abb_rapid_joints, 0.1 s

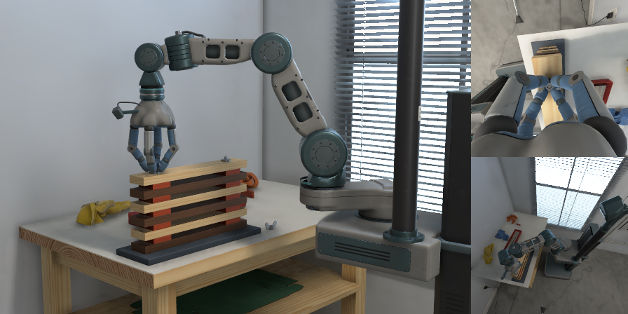R joints -47 12 20 79 1 81 91, 510 360 1067, 0 0 -100, 56 -83 0, 13, tips 0 -16 157, 17 0 157, 0 16 157, -17 0 158. Torso joints 592. Base. Camera -646 1482 1337, 62 -77 -16, -78 -62 0
MoveAbsJ [-47.2,11.7,20.2,78.7,0.7,81.2,90.8], vmax, fine, tool0;
g_MoveTo 13.3;
Set_thumb [0.0,-16.1,156.9];
Set_index [16.6,0.0,157.3];
Set_middle [0.0,16.2,157.1];
Set_ring [-16.9,0.0,158.0];
Set_torso [591.9];
Set_base [0.0,0.0,0.0];

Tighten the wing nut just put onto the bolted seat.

MoveAbsJ [-47.1,11.8,20.2,78.4,0.7,81.5,91.1], vmax, fine, tool0;
g_MoveTo 21.1;
Set_thumb [0.0,-21.1,156.9];
Set_index [21.6,0.0,157.3];
Set_middle [0.0,21.2,157.1];
Set_ring [-21.9,0.0,158.0];
